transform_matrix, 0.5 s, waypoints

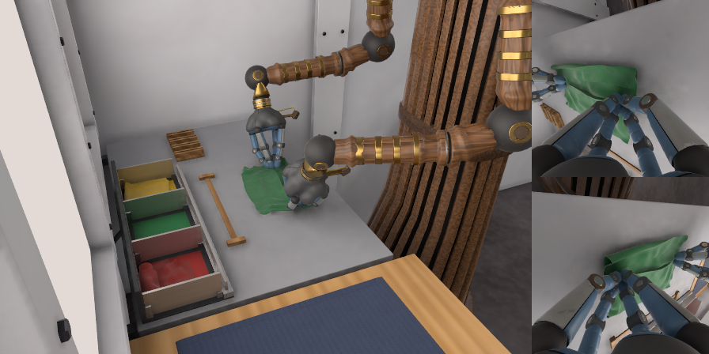R 407 -205 24, 3 54 -84, 74 56 38, 0, tips 0 -9 181, 12 0 184, -2 7 183, -16 3 180. L 418 16 22, -3 -53 -84, -67 64 -38, 2, tips 0 11 179, 11 1 184, 1 -11 184, -13 -4 181. Base. Camera 867 998 794, -29 -79 -54, -94 35 -2
right matrix: -0.677 0.735 0.025 0.407 0.630 0.562 0.535 -0.205 0.380 0.379 -0.844 0.024; gripper: 0.000; thumb: 0.000 -0.009 0.181; index: 0.012 0.000 0.184; middle: -0.002 0.007 0.183; ring: -0.016 0.003 0.180
left matrix: -0.739 -0.673 -0.030 0.418 -0.557 0.636 -0.534 0.016 0.379 -0.378 -0.845 0.022; gripper: 0.002; thumb: 0.000 0.011 0.179; index: 0.011 0.001 0.184; middle: 0.001 -0.011 0.184; ring: -0.013 -0.004 0.181
base: 0.000 0.000 0.000

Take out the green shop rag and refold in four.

right matrix: -0.683 0.731 0.019 0.408 0.629 0.574 0.524 -0.203 0.372 0.370 -0.851 0.032; thumb: 0.000 0.011 0.172; index: -0.013 0.000 0.166; middle: 0.000 -0.018 0.169; ring: 0.006 0.000 0.167
left matrix: -0.738 -0.674 -0.027 0.418 -0.560 0.635 -0.531 0.015 0.375 -0.377 -0.847 0.030; gripper: 0.000; thumb: 0.000 -0.003 0.172; index: -0.013 0.000 0.167; middle: 0.000 0.013 0.167; ring: 0.011 0.000 0.168
base: 0.000 -0.001 0.000
